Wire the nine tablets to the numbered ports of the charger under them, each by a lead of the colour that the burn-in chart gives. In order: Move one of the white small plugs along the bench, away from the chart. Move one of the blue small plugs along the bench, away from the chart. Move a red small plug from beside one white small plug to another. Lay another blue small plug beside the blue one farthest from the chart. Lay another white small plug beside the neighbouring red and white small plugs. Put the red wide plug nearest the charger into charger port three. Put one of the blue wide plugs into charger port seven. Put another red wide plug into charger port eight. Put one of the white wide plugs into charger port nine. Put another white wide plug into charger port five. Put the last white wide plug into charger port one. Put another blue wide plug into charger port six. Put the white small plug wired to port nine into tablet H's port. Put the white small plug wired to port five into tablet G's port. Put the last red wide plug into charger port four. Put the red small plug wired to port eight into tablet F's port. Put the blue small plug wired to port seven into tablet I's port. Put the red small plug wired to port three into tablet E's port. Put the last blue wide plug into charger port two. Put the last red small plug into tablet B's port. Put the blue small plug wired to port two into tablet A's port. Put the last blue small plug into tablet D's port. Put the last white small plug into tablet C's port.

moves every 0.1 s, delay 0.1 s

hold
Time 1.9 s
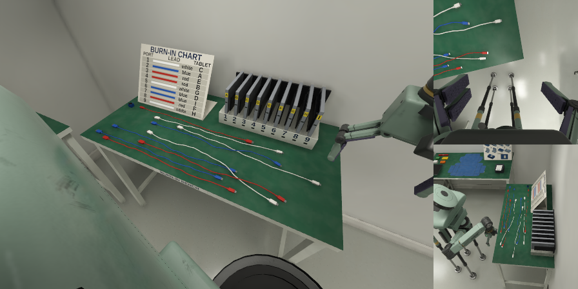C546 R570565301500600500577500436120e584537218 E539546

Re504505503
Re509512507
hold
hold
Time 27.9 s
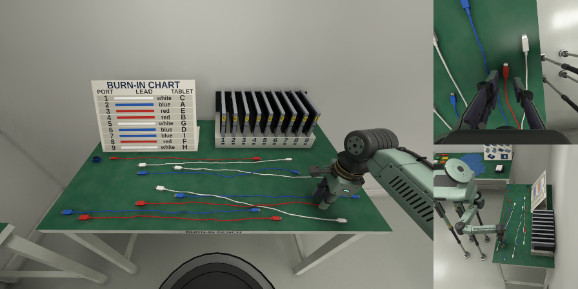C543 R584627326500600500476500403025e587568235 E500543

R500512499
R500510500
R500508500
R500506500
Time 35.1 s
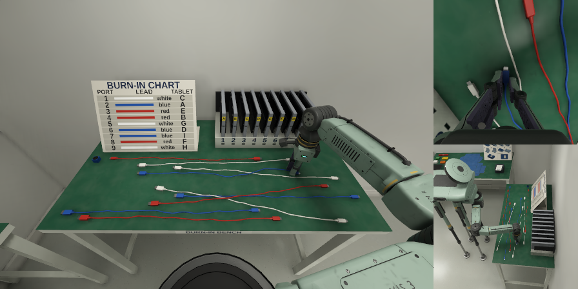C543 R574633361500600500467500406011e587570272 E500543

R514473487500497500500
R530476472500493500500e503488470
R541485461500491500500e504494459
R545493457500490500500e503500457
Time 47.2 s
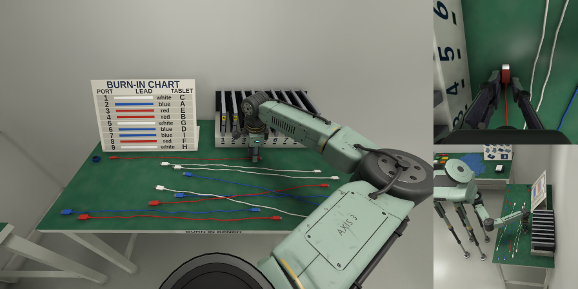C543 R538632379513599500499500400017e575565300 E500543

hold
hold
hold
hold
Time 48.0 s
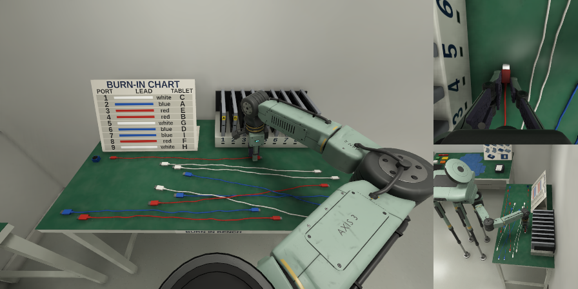C543 R538630378514599501505500400015e575564300 E500543

R495493501500473499500e502497496
R494495501500472499500e502497496
R494496501501471499500e503497494
R494497501501471499500
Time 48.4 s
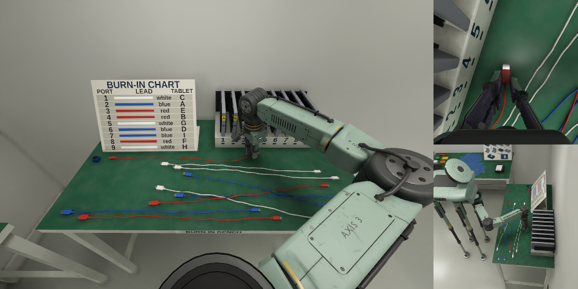C543 R536627379514599506542500409015e575563298 E500543

R495497501501471499500
R495498500501471499500
R494499501501471499500e504501493
R494499501502471499500
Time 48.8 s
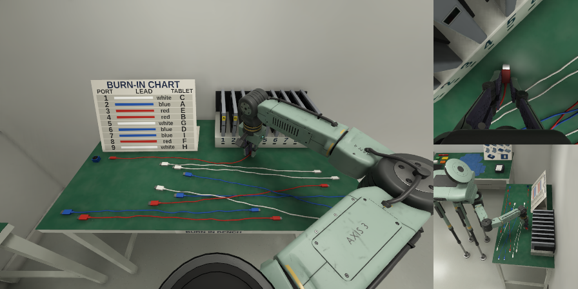C543 R533626379511598514577500436015e577564295 E500543

R495499502502472499500
R495499502501474500500
R495500502501476500500
R496501503501480500500e502503497
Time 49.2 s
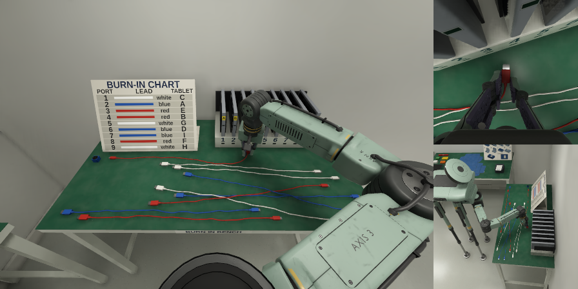C543 R531625380505598519596500474015e579566293 E500543

R497503504501485500500
R498505506501490500500
R499505505501495500500
R500502502500498500500
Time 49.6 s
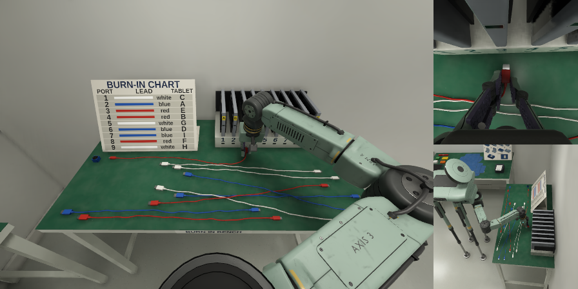C543 R529627381500598522600501497015e579568293 E500543

hold
R500500500
hold
R499500503500500499500
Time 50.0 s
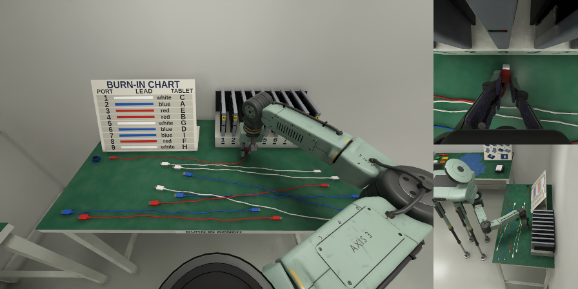C543 R529627382500598522600501499015e579568293 E500543

R497500508
R496500510
R498501509
R500500508
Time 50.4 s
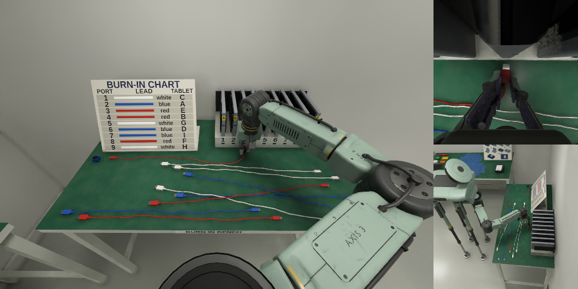C543 R528627385500598521600500499015e577568296 E500543

R500499508
R500499508
R500499509
R500499511
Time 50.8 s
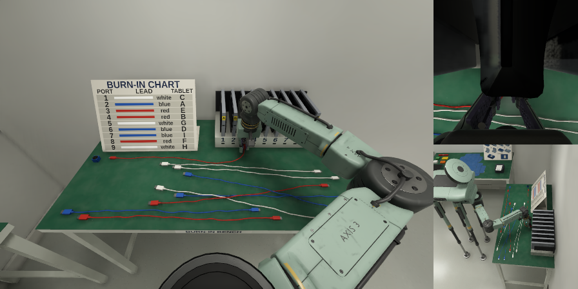C543 R528627388500598520600500499015e576569299 E500543

R500499511
R500499509
R500500508503501500500
R500500506
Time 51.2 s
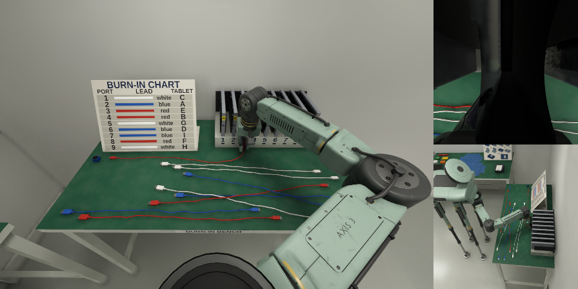C543 R528627389500598519600500499015e575569301 E500543

R500500503e502496496
R500500502
hold
hold
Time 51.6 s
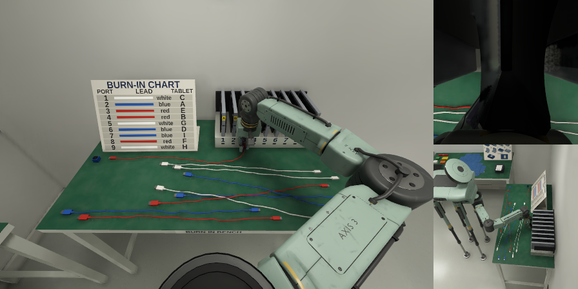C543 R528627389501598520600500499015e575568300 E500543

R500500500500500500500
hold
hold
hold
R500500500500500500518
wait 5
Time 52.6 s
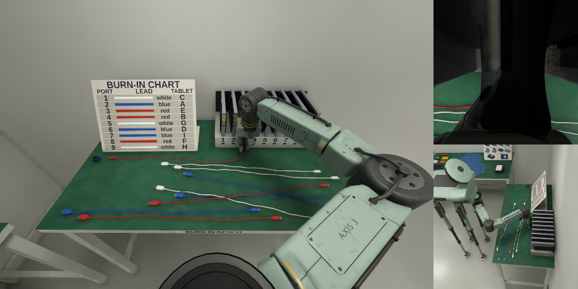C543 R528627389501598520600500499015e575568299 E500543

hold
hold
R499496498501500500500
R498485493501499500500
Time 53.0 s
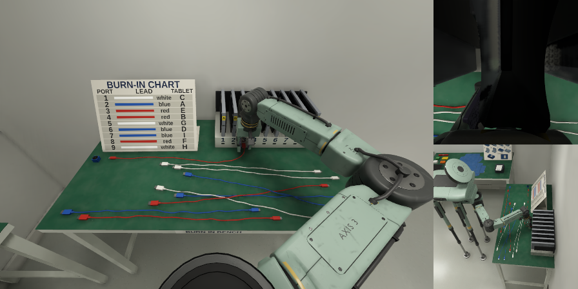C543 R528627389501598520600500499033e575568299 E500543

R492476486500494500500
R479475479499485500500
R468481476499477500500e500491497
R463489477498473500500e498495502
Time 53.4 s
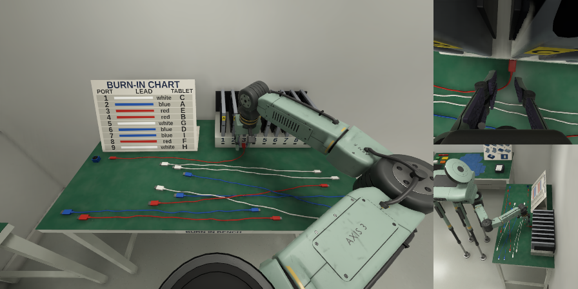C543 R524619383498598521599499510033e577565296 E500543

R461495479498471499500e496499507
R460498480498471499500e494502511
R461498481498472499500e492503514
R461498481498471499500e491502515
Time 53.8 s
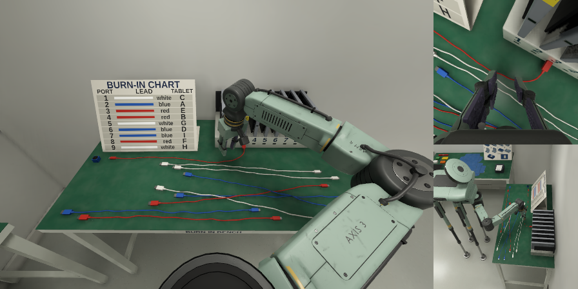C543 R507615373492598517587499550033e575563299 E500543

R461498481498471499500e489502517
R462498481498472499500e488502518
R462500481498472499500e486503520
R465503482499474499500e486505519
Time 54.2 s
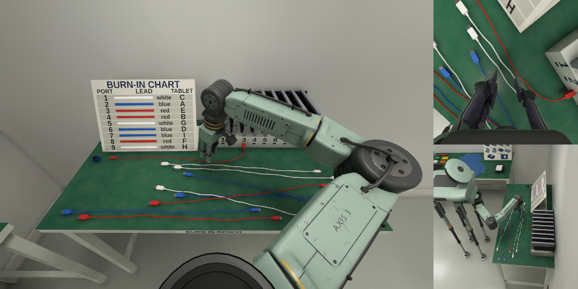C543 R490614365488599510557499582033e570564306 E500543

R470509485499478499500e487506517
R476516488499482499500e488508515
R484521492499488500500e492509510
R492520496e498510504
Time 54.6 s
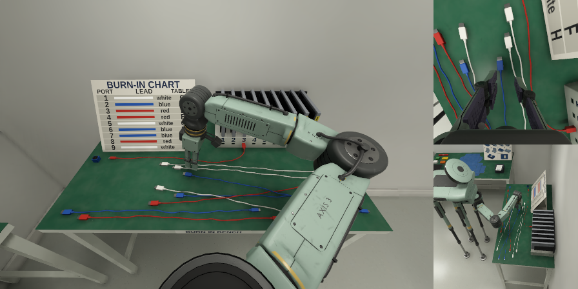C543 R477618358488599504526499597033e564566314 E500543

R498515499500499500500
R500508500
hold
hold
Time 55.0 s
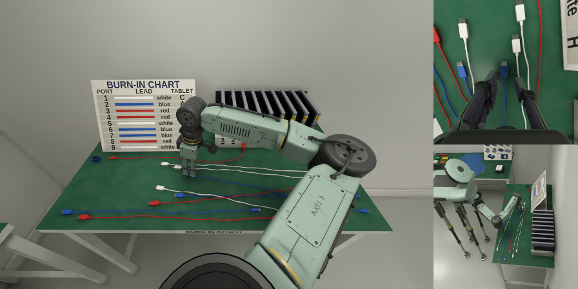C543 R475625357488599503521500598033e563569315 E500543

R499504499500500501490
R498509499
R499512499
R499512499
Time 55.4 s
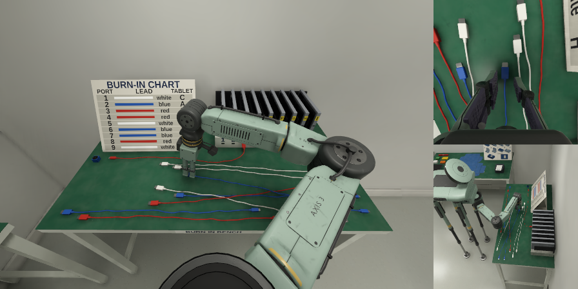C543 R474627357487599503521500598027e563571315 E500543

R500510499
R500507500
R500505500
R500503500
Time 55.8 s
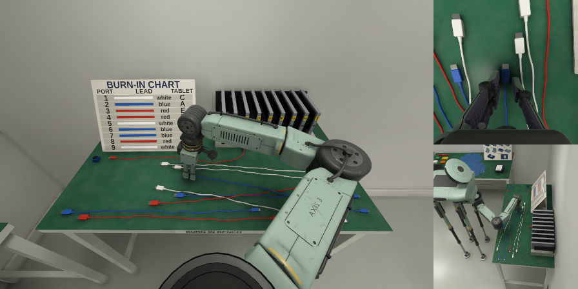C543 R474631357487599503521500598023e564573316 E500543

hold
R500501500
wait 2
R500500500500500500477
hold
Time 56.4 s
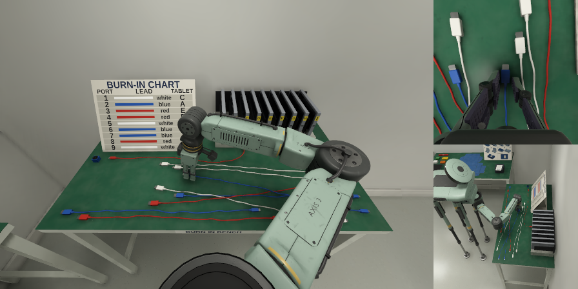C543 R474632357487599503521500598023e563574316 E500543

hold
hold
hold
hold
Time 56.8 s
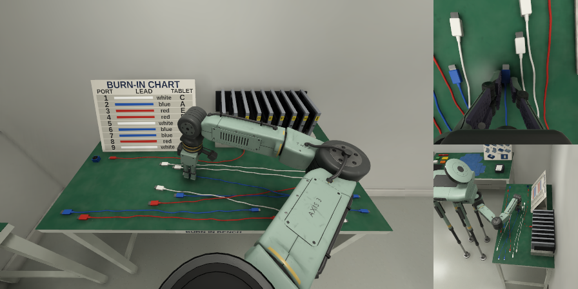C543 R474632357487599503521500598015e563574316 E500543

hold
hold
R503493500
R508481499
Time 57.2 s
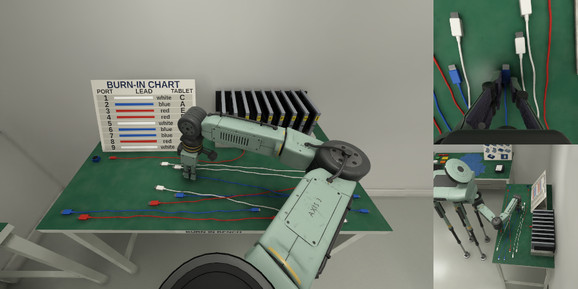C543 R474632357487599503521500598015e564574316 E500543

R517470498500502500500e510484487
R529464499500506501500e517480477
R541470502500512501500
R551481506500519501500
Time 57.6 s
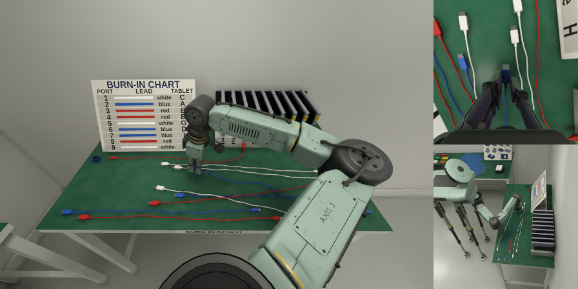C543 R482620356486599504526500597015e569568309 E500543

R558491509500523501500e525498460
R558498509500524501500e521500462
R559500509501525500500e518501463
R559501510501524500500e515502466
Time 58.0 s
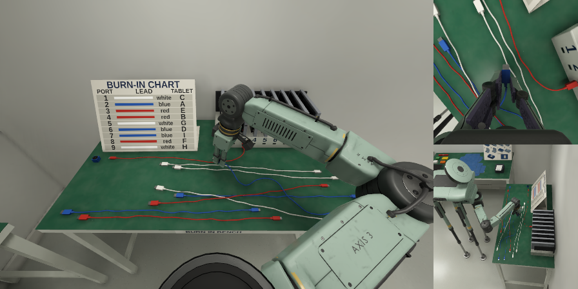C543 R506615359486599509555500584015e579567292 E500543

R560501510501524500500e512500468
R559501510501525501500e510502471
R559501509501525501500e507502476
R559501509501525500500e505499480
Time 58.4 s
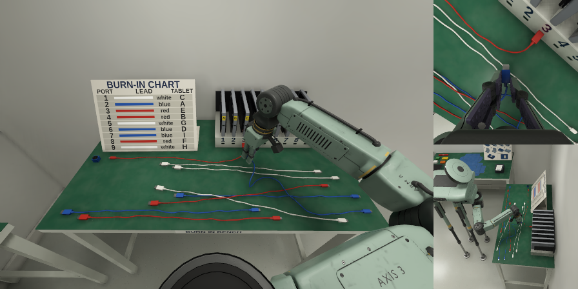C543 R532615364489598515582500557015e585568278 E500543

R560501510502525499500e504498482
R558501511502524499500e503499486
R555505513501523500500e501502496
R547511518501520500500e500505503
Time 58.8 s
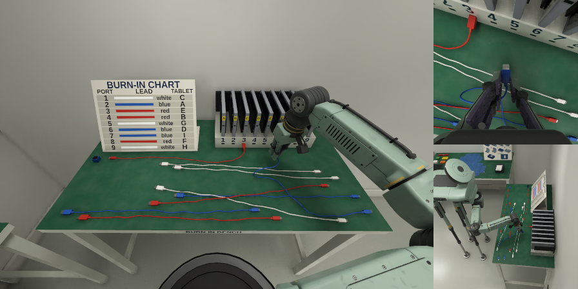C543 R558616368495598519597500523015e587568270 E500543

R535517522501515499500e498506512
R519520523501508499500e497509516
R508520522501504499500e496508518
R502515517
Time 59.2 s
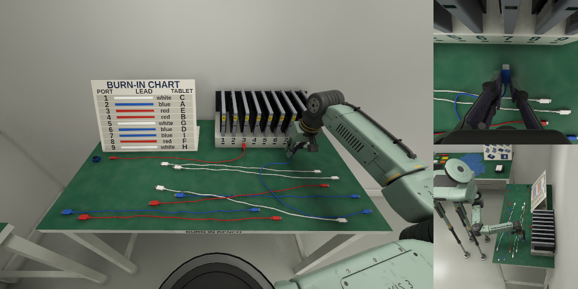C543 R574621375499598520600501501015e586571275 E500543

R499510511
hold
R499501501
hold
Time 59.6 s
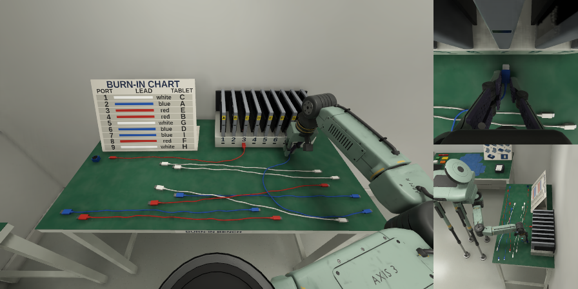C543 R575627382500598521600500499015e585573279 E500543

hold
R499500505
R498500510
R498501511
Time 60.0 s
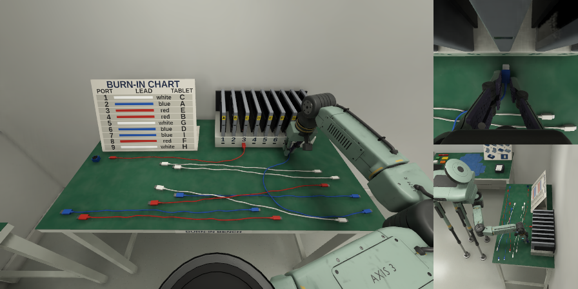C543 R575627383500598521600500499015e585573280 E500543

R499500509
R500499507
R500499508
R500499509
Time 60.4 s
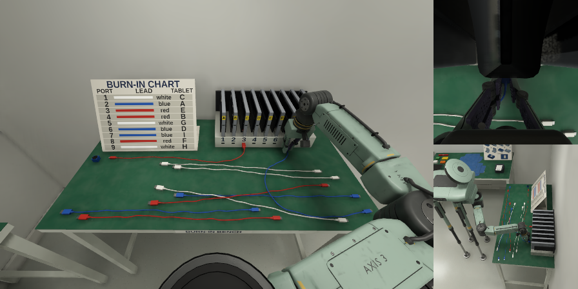C543 R574627387500598521600500499015e583573284 E500543

R500499510
R500499510
R500499509
R500500507
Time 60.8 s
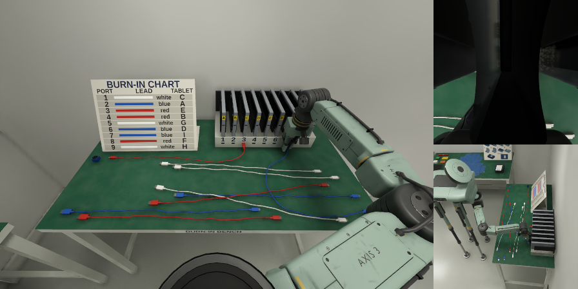C543 R574627389500598519600500499015e582573287 E500543

R500500506
R500500504
R500500501503500500500
hold
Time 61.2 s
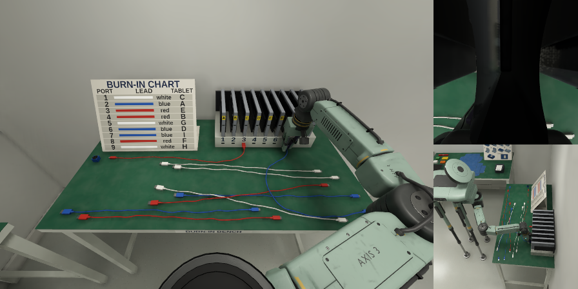C543 R574627389500598520600500499015e582573287 E500543

hold
R500500500500500500500
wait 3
R500500500500500500518
hold
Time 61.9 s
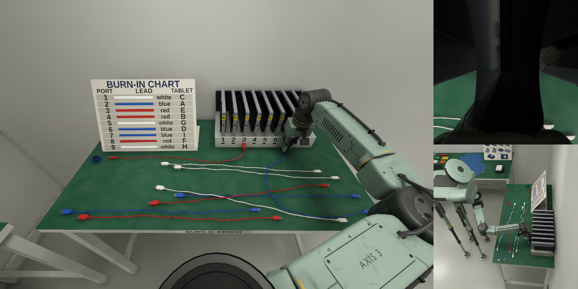C543 R575627389500598521600500499015e582574286 E500543

hold
hold
hold
hold
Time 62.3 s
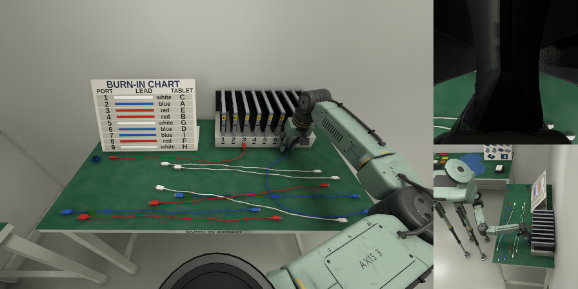C543 R575627389500598521600500499033e582573286 E500543

R500499500
R498490495501499500500
R495479488501498500500
R481475480500494500500
R465478474499487500500e505488482
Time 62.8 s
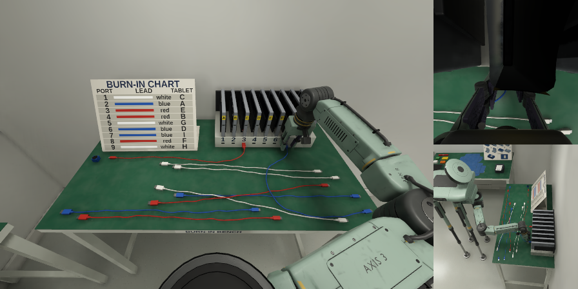C543 R573622386500598522600500501033e583572284 E500543

R453486473498482500500e503492488
R445493474498480500500e502496492
R442499474498479500500e501499496
R443499475498479500500e500501501
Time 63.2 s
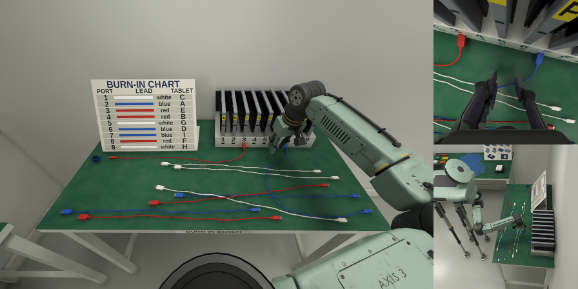C543 R554615375496598520597499524033e585568278 E500543

R443499475498479501500e498500506
R442499476498478501500e497500510
R444500476498478500500e495500515
R442499475499478500500e494498517
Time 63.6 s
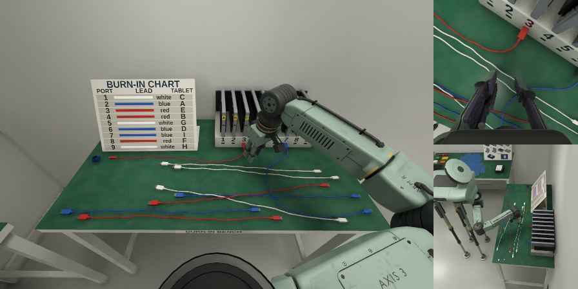C543 R533615365491598516587499550033e584568279 E500543

R443499475499479500500e492498521
R444499475498479500500e489497526
R444499476498479500500e486496530
R444499476499479500500
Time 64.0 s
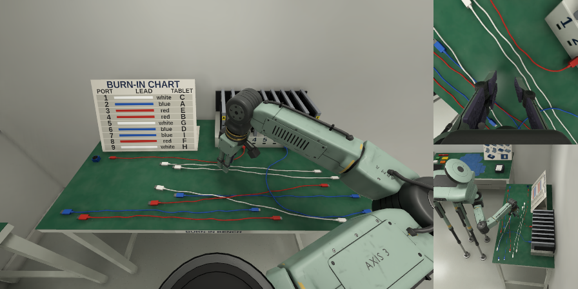C543 R505614353487599511563500578033e581567289 E500543

R443499475499479500500
R443499475499479500500e474495539
R444499476499479499500e470491540
R444499476500479499500e464494542
